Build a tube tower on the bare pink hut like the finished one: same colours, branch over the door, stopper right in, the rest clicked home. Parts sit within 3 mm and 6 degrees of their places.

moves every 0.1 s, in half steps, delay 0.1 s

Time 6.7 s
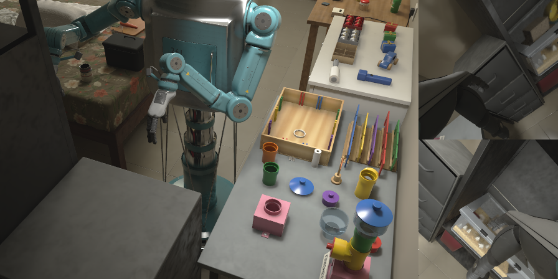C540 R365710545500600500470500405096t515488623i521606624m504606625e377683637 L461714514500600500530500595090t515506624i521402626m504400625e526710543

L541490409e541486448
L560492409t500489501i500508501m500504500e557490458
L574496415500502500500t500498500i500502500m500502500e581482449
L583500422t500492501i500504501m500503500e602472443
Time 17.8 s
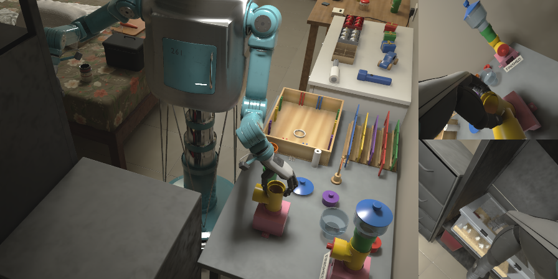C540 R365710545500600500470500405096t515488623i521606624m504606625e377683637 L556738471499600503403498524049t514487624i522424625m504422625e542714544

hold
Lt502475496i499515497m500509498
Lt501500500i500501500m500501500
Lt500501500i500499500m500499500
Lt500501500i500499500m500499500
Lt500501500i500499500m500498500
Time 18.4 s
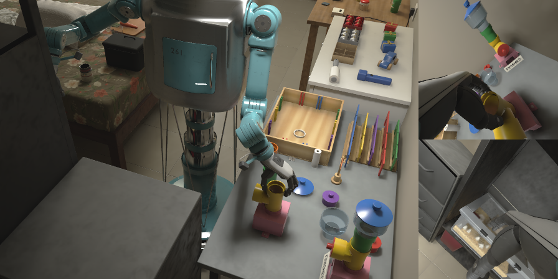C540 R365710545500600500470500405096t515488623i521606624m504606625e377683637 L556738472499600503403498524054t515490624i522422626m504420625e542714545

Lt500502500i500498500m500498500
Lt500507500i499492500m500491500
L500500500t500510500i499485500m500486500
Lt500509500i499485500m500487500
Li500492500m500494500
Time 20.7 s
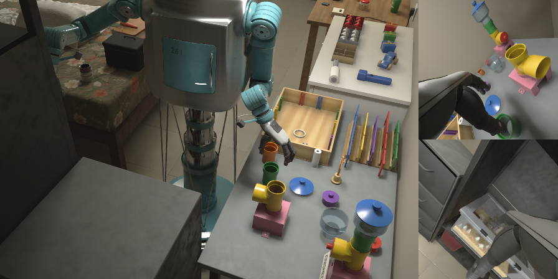C540 R365710545500600500470500405096t515488623i521606624m504606625e377683637 L559739512500600501416500554079t515500624i521406626m504406625e553716589

L504564543500514500500e579462552
L501544524501508501500e552474523
L501526510e530486505
L500514503e521494496
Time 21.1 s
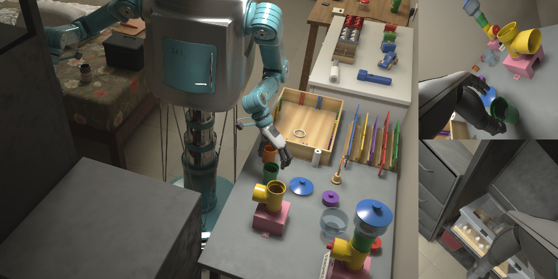C540 R365710545500600500470500405096t515488623i521606624m504606625e377683637 L560751520500600500421500561079t515500624i521406626m504406625e569707603

L500506500e516498493
Le507500496
hold
hold
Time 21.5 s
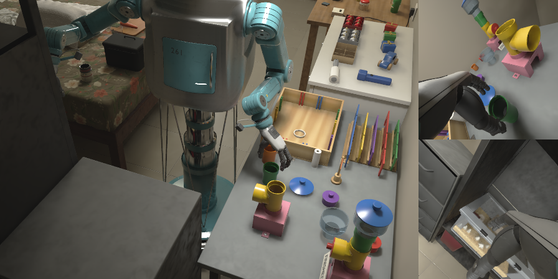C540 R365710545500600500470500405096t515488623i521606624m504606625e377683637 L560752520500600500421500561079t515500624i521406626m504406625e571707602

L501512499499500499500t500496500i500503500m500505500e516498493
L503526500e527496488
L503534500t500496500i500503500m500505500e522496491
L500534500t500496500i500503500m500505500
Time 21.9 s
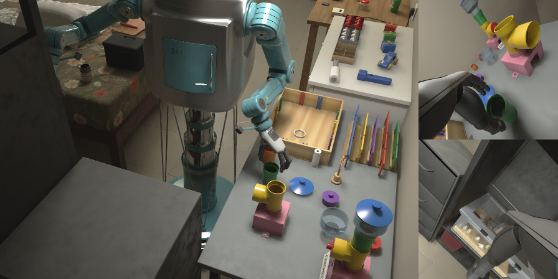C540 R365710545500600500470500405096t515488623i521606624m504606625e377683637 L560755520500600500421501561072t515497624i521409626m504410625e574707601

L500528500t500496500i500503500m500505500
L500520500t500496500i500503500m500505500
L500510500t500496500i500503500m500505500
Lt500496500i500504500m500505500
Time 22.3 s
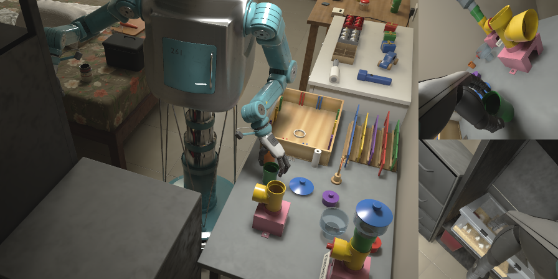C540 R365710545500600500470500405096t515488623i521606624m504606625e377683637 L560761520500600500421500561064t515493624i521412626m504416625e575707600

Lt500496500m500505500
Lt500496500i500504500m500505500
Lt500496500i500504500m500505500
Lt500501500i500504500m501500500
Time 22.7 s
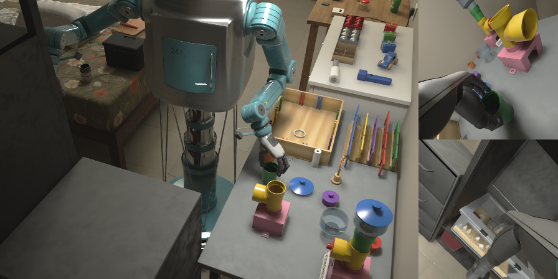C540 R365710545500600500470500405096t515488623i521606624m504606625e377683637 L560761520500600500421500561056t515489624i521416626m504420626e575707600

Li500504500m500499500
L500498500i500505500
L500488500i500505500
L501476499t501491499i500504499m500504499
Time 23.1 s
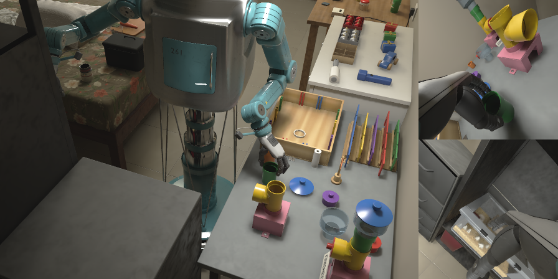C540 R365710545500600500470500405096t515488623i521606624m504606625e377683637 L560761520500600500421500561056t515491624i521421626m504420626e574707600

L499454490500498500500t502472496i499514498m500510498
L496432479t504456489i499524494m501515496e498514472
L495416466500496500500t504455486i499529492m501515495e483524456
L497410456500494500500t504454485i499531491m501518495e471532437
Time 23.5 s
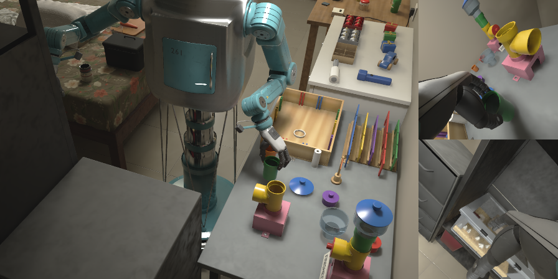C540 R365710545500600500470500405096t515488623i521606624m504606625e377684637 L560747516500600499420501560050t516487624i521421625m504422625e573709595

L496410449500492500500e470534416
L495412445501494499500t503455485i499531491e468532398
L495414439501494499500e414534399
L494416435500494500500e355530403
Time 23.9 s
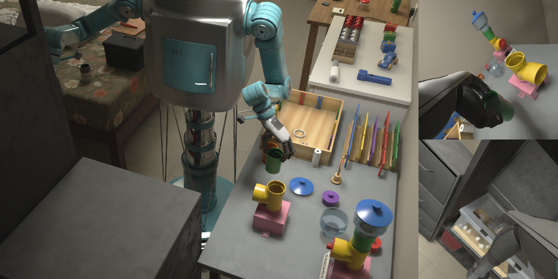C540 R365710545500600500470500405096t515488623i521606624m504606625e377683637 L559730506501600500417501556050t516487625i522422625m504422625e568715581

L491422432500494500500e342512396
L491430426501494499500e369488387
L493440416501494499500e412472385
L493454411499494499500e451468395
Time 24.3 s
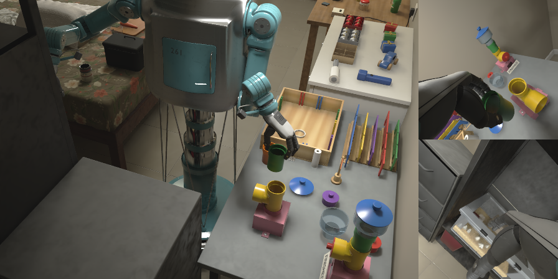C540 R365710545500600500470500405096t515488623i521606624m504606625e377683637 L557715491500600501415499552050t515487625i522422625m504422625e540717559

L493480413499494499500e491474420
L493504425499496499500e520484446
L496518452e526494475
L498524477e520504498
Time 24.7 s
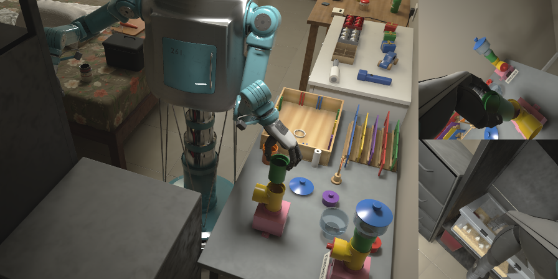C540 R365710545500600500470500405096t515488623i521606624m504606625e377683637 L556712474500600501413500549050t515487625i522422625m504422625e536711541

L499518493e511504506
hold
L500502500
hold
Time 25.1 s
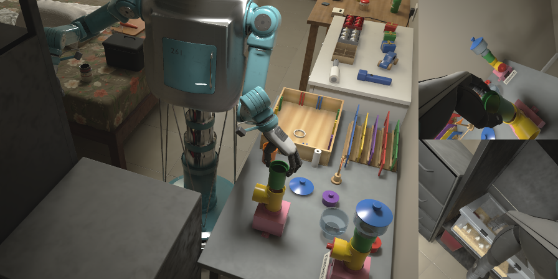C540 R365710545500600500470500405096t515488623i521606624m504606625e377683637 L556715472500600500413500549050t515487625i522422625m504422625e538712541

hold
hold
L501508499503498500500
L504514499506498497500
L501520499
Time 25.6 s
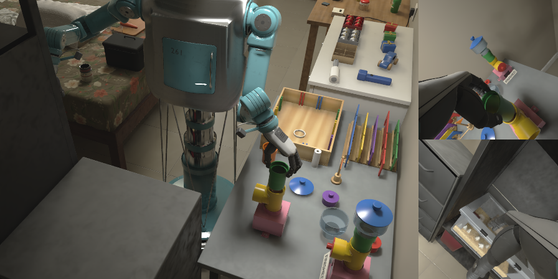C540 R365710545500600500470500405096t515488623i521606624m504606625e377683637 L556716472500600501413500549050t515487625i522422625m504422625e538712541

L500522500
L499524501
L500526500
L500526500e509506513
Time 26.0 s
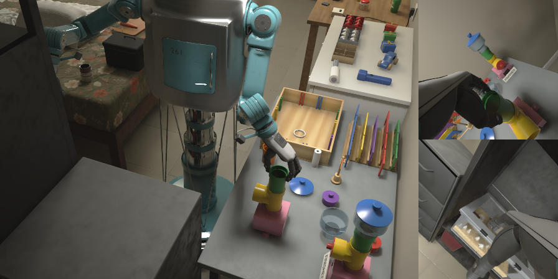C540 R365710545500600500470500405096t515488623i521606624m504606625e377683637 L556720472501600502413500549050t515487625i522422625m504422625e538713543

L500526500e517506512
L501534501
L501542501
L499540501
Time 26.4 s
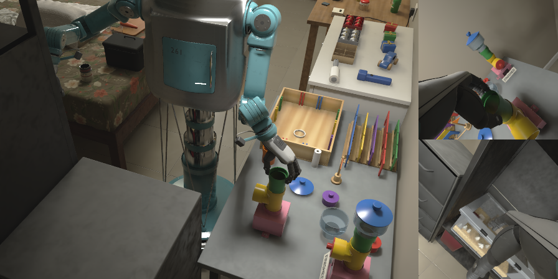C540 R365710545500600500470500405096t515488623i521606624m504606625e377683637 L556724472502600501413501548049t514487624i523423625m503423624e540714545

L499528501
L501490501
L501474501
L503474500
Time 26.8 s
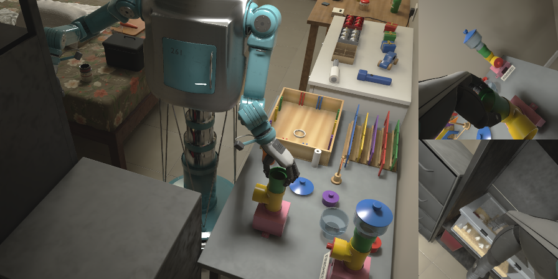C540 R365710545500600500470500405096t515488623i521606624m504606625e377684637 L556726472502600503413501549044t514484624i523425625m504425624e540714546

hold
L499494501
L499500499501500501500
hold
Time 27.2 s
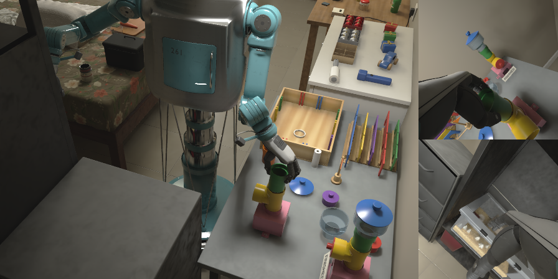C540 R365710545500600500470500405096t515488623i521606624m504606625e377683637 L556722472502600502413500549043t514483624i523425625m503424625e540714544

L501500501
L501498501500500497500
L501500501500500494500
L499506501500500494500
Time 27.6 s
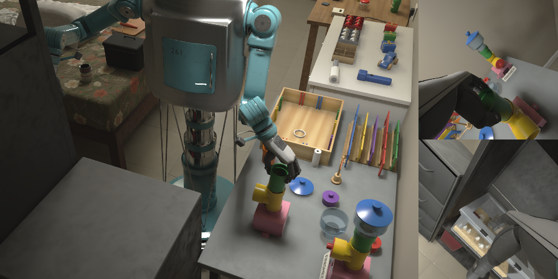C540 R365710545500600500470500405096t515488623i521606624m504606625e377683637 L557722472503600503413501549043t514483624i523425625m503424625e540713544

L497510500499500496500
L497512500500500497500
L499510501
L499506501
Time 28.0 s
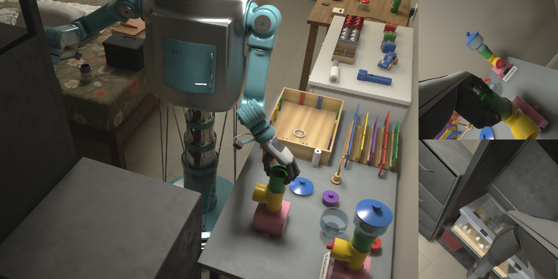C540 R365710545500600500470500405096t515488623i521606624m504606625e377683637 L556724472505600503413503549043t514483624i523425625m503424625e540714546

hold
L500502500
hold
hold
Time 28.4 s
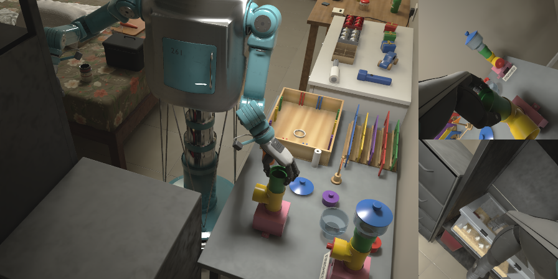C540 R365710545500600500470500405096t515488623i521606624m504606625e377683637 L556725472505600503413503549043t514483624i523425625m503424625e540714546

hold
L499502499500500497500
L497508497502500496500
L497516497502500496500
L499524499
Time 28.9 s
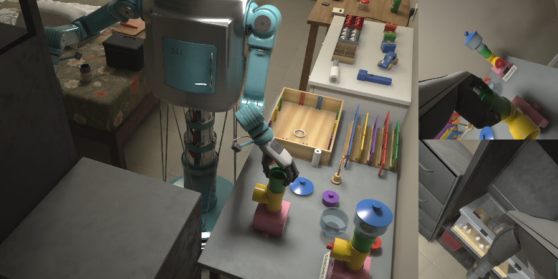C540 R365710545500600500470500405096t515488623i521606624m504606625e377683637 L556726472507600503413505549043t514483624i523425625m503424625e540714546

L500532500
L501540501
L501540501
L500530503
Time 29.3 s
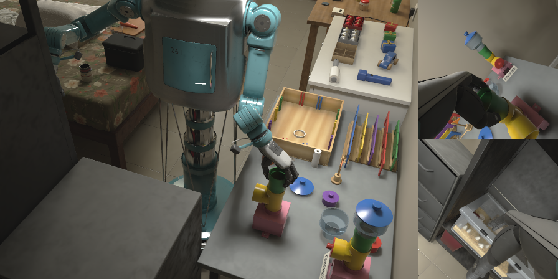C540 R365710545500600500470500405096t515488623i521606624m504606625e377683637 L556728472508600502413506548043t513483624i523426624m503424624e540714547

L500508503
L500492503
L500490503
hold
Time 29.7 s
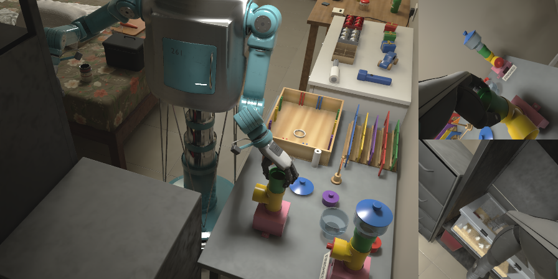C540 R366710545500600500470500405096t515488623i521606624m504606625e377684637 L556727472508600504413505549043t513483624i523426625m503424625e540714546

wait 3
Lt502478495i498514497m501508498
Lt500499500i500501500m500501500
Lt500501500i500499500m500499500
Lt500501500i500499500m500499500
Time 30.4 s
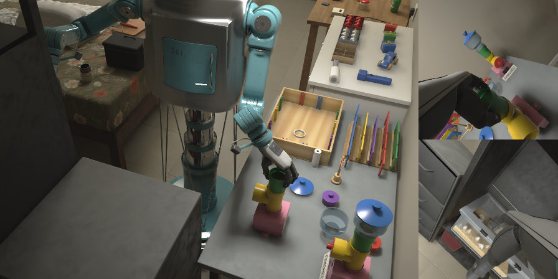C540 R365710545500600500470500405096t515488623i521606624m504606625e377683637 L556727472508600504413505549044t514483624i523425625m504423625e540714547

Lt500501500i500499500m500498500
Lt500502500i500498500m500498500
Lt501509500i499492500m500491500
Lt501512500i498484500m500487500
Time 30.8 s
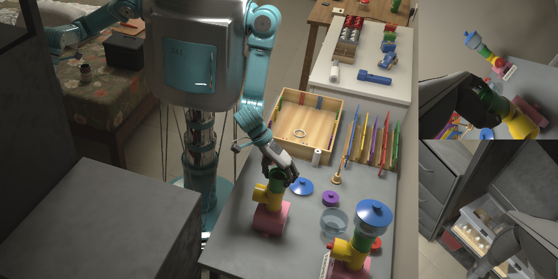C540 R365710545500600500470500405096t515488623i521606624m504606625e377683637 L556726472508600504413505549049t514485624i524422625m503421625e540714546

Lt501515500i498481500m501483500
Lt501516500i499484500m501483500
Lt501516499i499488500m501485500
Li500492499m500490500
